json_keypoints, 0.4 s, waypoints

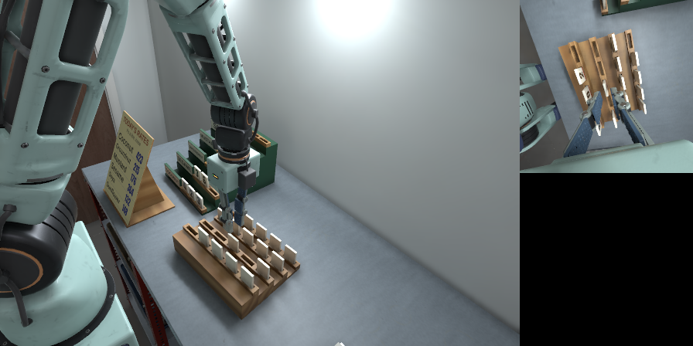R 381 65 993, 0 1 -100, 99 11 0, 22. Base. Camera 84 -370 1511, 52 62 -58, 78 -62 5
{"arm": {"points": [381.2, 64.2, 1113.3, 359.9, 62.6, 993.4, 401.6, 67.3, 993.2]}, "base": [0.0, 0.0, 0.000]}

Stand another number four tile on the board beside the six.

{"arm": {"points": [379.2, 62.5, 1060.3, 357.6, 60.1, 940.4, 399.4, 64.8, 940.2]}, "base": [-0.2, 0.1, 0.000]}
